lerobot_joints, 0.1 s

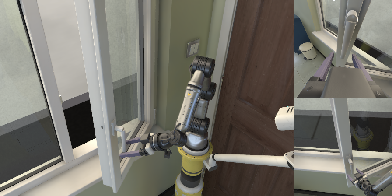R joints -43 -11 31 114 -73 63 124, 374 66 1064, 69 -53 -50, -58 -81 6, 60. Camera 561 825 1908, -28 -75 -60, -94 35 0
{"j1.pos": -42.5, "j2.pos": -10.6, "j3.pos": 30.8, "j4.pos": 113.9, "j5.pos": -73.3, "j6.pos": 63.0, "j7.pos": 123.6, "grip.pos": 75}

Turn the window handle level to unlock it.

{"j1.pos": -42.4, "j2.pos": -7.8, "j3.pos": 35.0, "j4.pos": 112.1, "j5.pos": -79.6, "j6.pos": 67.7, "j7.pos": 134.3, "grip.pos": 75}
